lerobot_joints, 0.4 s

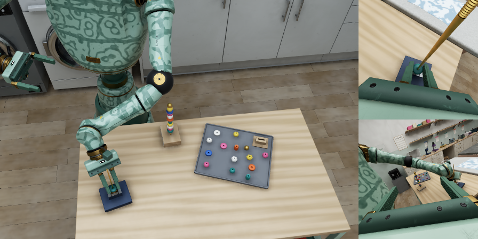R joints 24 55 -39 121 146 -49 124, 345 -83 317, 2 100 -7, 99 -3 -14, 110. L joints 57 19 -82 67 45 -95 -49, 589 219 79, 51 46 -72, 67 -74 0, 24. Torso joints 474. Base. Camera 1075 565 1204, -59 -14 -80, -23 97 0
{"right_j1.pos": 23.5, "right_j2.pos": 54.7, "right_j3.pos": -39.5, "right_j4.pos": 120.5, "right_j5.pos": 145.8, "right_j6.pos": -49.4, "right_j7.pos": 123.9, "right_grip.pos": 100, "left_j1.pos": 57.2, "left_j2.pos": 18.8, "left_j3.pos": -81.7, "left_j4.pos": 66.7, "left_j5.pos": 44.8, "left_j6.pos": -95.4, "left_j7.pos": -48.8, "left_grip.pos": 22, "t1.pos": 473.6, "forward.pos": 0.0, "left.pos": 0.0, "turn_left.pos": 0.0}

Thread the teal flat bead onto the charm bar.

{"right_j1.pos": 23.5, "right_j2.pos": 54.6, "right_j3.pos": -39.5, "right_j4.pos": 120.5, "right_j5.pos": 145.9, "right_j6.pos": -49.5, "right_j7.pos": 123.8, "right_grip.pos": 100, "left_j1.pos": 56.7, "left_j2.pos": 18.2, "left_j3.pos": -82.4, "left_j4.pos": 64.9, "left_j5.pos": 43.5, "left_j6.pos": -93.1, "left_j7.pos": -49.1, "left_grip.pos": 19, "t1.pos": 473.7, "forward.pos": 0.3, "left.pos": -0.1, "turn_left.pos": 0.0}
